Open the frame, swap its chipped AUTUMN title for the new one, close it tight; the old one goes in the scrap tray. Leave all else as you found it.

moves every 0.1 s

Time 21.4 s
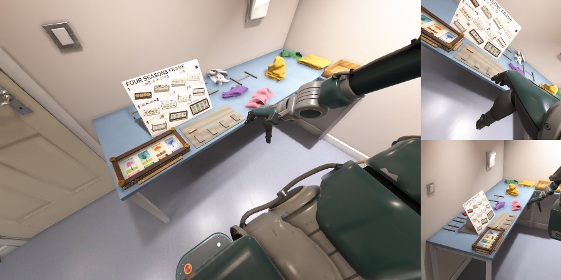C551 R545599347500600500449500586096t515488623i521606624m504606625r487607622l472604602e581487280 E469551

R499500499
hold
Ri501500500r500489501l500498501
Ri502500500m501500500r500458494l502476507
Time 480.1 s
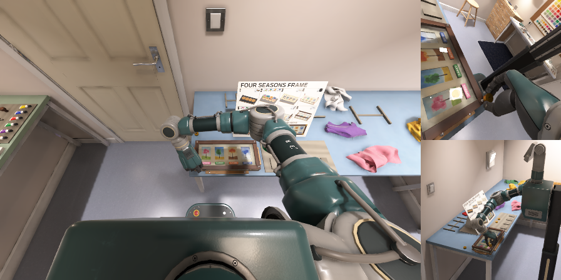C562 R482657304500600500557500418018t514529625i524560625m506563626r490541562l478539557e541587314 E500562

R498512497l501500501
R499512498
R499511499t500504499i500498500m500497499r500500501
R500509500t500507498i500497499m500495498r500500499l500500499
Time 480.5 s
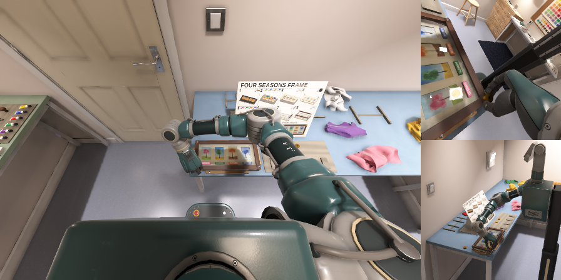C562 R481662304500600500557500418018t515529625i524561625m506563626r490541564l479539557e540590313 E500562

R500507499t500508498i500496499r500500497l500500498
R499505499i499498499
R499503498t500508498i499498499m500495498r500500497l501501498
Rt499509498r500500497l501501498
Rt500511497i500497499m499494498l501501498
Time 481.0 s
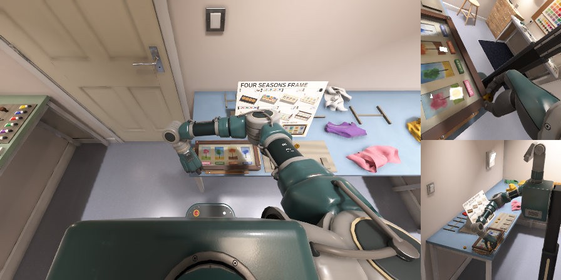C562 R481664304500600500557500418017t516529624i523560625m507562625r490541559l479540554e539591312 E500562

Rt500513497i500496499r500501497l500500498
R499501498t500514496m499493498l500501498
Ri499496499
Rt499513497m500494498r500501499l500501499
R499500498t499512497i499497499
Rt499510497m500495498r499501499
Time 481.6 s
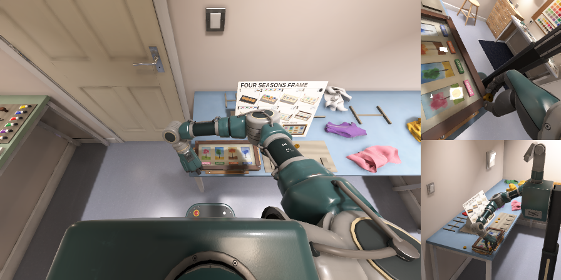C562 R482664304500600500557500418017t516529625i524560625m506562626r490543556l478542551e539591312 E500562

Rt499509498i500499500m500496499
Rt498507498m500497499
Rr500500501l500500501
Rt498506499i500499500m500498499r500500502
Rt498505499r500499503l501499502
Ri499500500r500499503l501499502
Rt498504499l501499502
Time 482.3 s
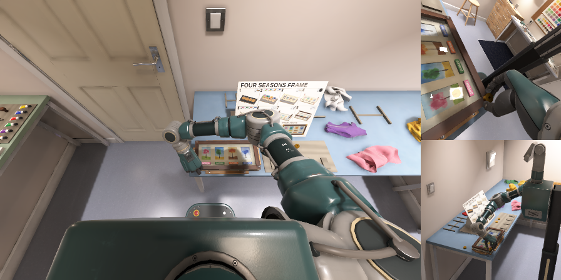C562 R482664304500600500557500418017t515528625i524560625m506562625r490542559l479541553e539591312 E500562

Rt499504499r500499502l500499502
R499501498m500499500r500500502l500499502
Rm500498500r500500502
Rt499507498i500499499m500497499
Rt498508498i500498499r500500499l501501499
Rr500501497l501501498
Rt499511497i500496499m500495498
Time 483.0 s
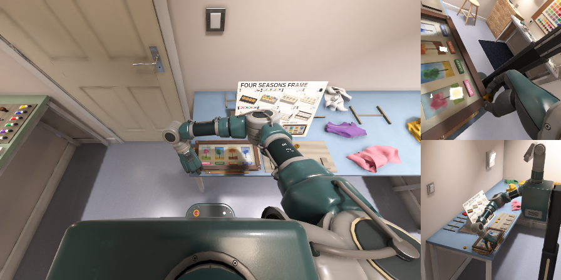C562 R482664304500600500557500418017t515529624i523560625m506562625r490541561l479540555e539591312 E500562

Rt499514497i499495499m500494498r500501497l500500498
Rt499514496r500501497l500500498
hold
Rt498511497i500497499m499495498r500501498l500501498
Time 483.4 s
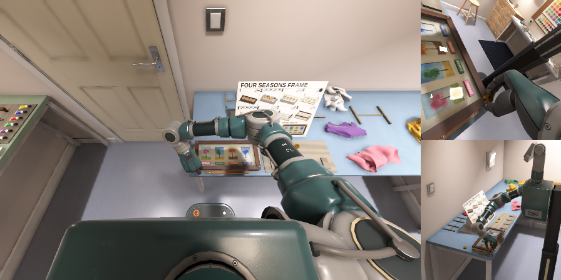C562 R481664304500600500557500418016t515529624i523560625m507562625r490543557l478540552e539591312 E500562

R499498498t498507498i500498499m499497499
R499494497t498506499i500499500r500499500l500501500
R499493496t498505499r500499502l501500502
Rl501499502
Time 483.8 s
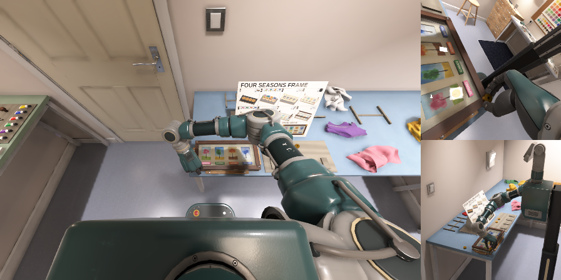C562 R482662303500600500557500418018t515528625i524560625m506561626r490542557l478541552e540591312 E500562

Ri500500499m500499500r500499502l501499502
R499499498t499504499r500499502l500499502
Rt501504499i500501500r500499503l500499502
Rl500499502
Rt501503500i500502501m500502500r500499505l500499504
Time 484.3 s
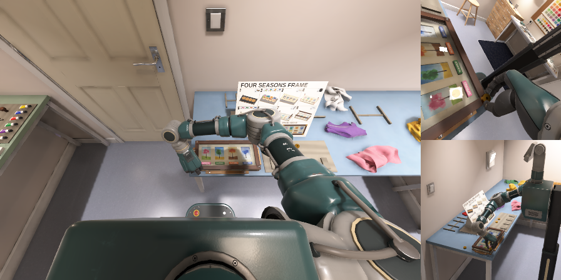C562 R481662303500600500557500418016t515530624i524560625m506560625r490541561l478540555e540590312 E500562

R500501499r500499505
R500500499t500503500l500500503
hold
Rt500504499
hold
Rt500504499
Rt500504499
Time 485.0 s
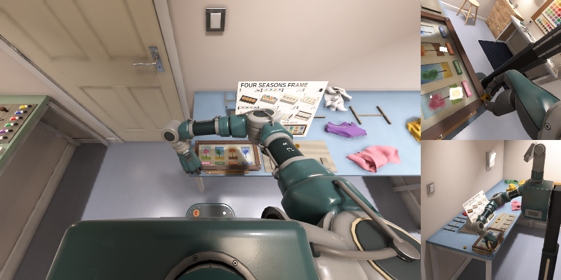C562 R481662303500600500557500418016t515530625i524562625m506562625r490540566l478539559e540590312 E500562

R500501500
R501501502t500505499
hold
R501501500
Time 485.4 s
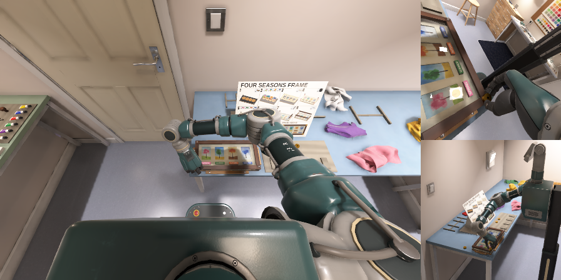C562 R482662304500600500557500418015t514532624i524562625m506563626r490540566l478539559e540590312 E500562

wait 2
Rt502503500m501499500
R500501499t503503500
R500502499
R500503499t503503499m500499499
Rt503503499
hold
R501501499
hold
Rt504503500
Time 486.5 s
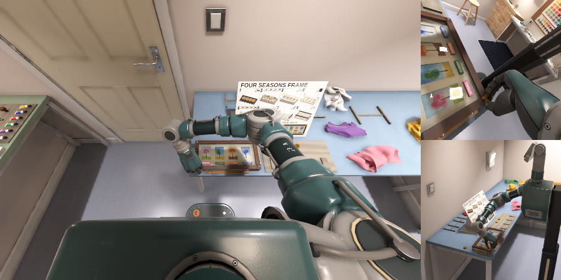C562 R482662304500600500557500418015t514532624i524562625m507563625r490540566l478539559e540590312 E500562

hold
hold
Rm499498500
Rt503503499
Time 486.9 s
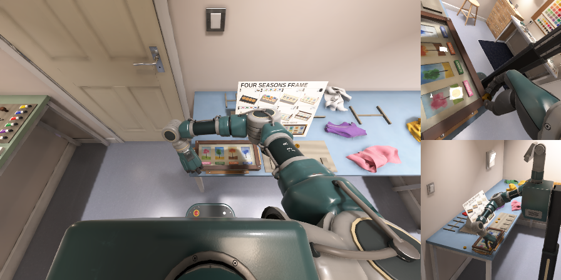C562 R482662304500600500557500418015t515532625i524562625m506562625r490540566l478539559e540590313 E500562

hold
R500501499m500499500
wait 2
R501500498
R501499497t502502500
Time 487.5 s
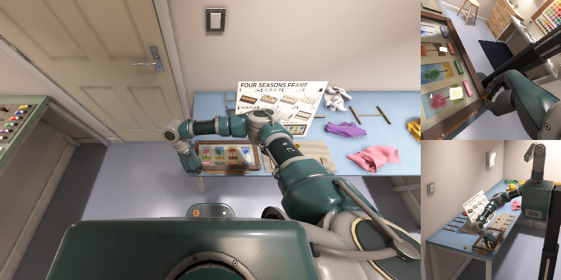C562 R482662304500600500557500418015t516532624i524562625m506562625r490540566l478539559e540590312 E500562

R501499497
Rm500501500
Rt501503499
Rt500503499
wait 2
R500501499t499502500
R500502499t499501500
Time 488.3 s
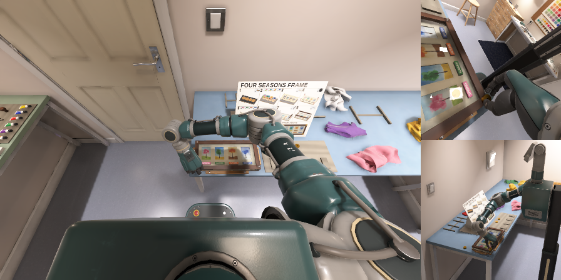C562 R482662303500600500557500418014t516533624i524562625m506562625r490540566l478539559e540590312 E500562

Rt499501500
R499503498
Rt499500500
R500502498
R500501498t498500500
Rt498500500
Rt498500500
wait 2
R499501499
Rt498500500
Rt498499500
hold
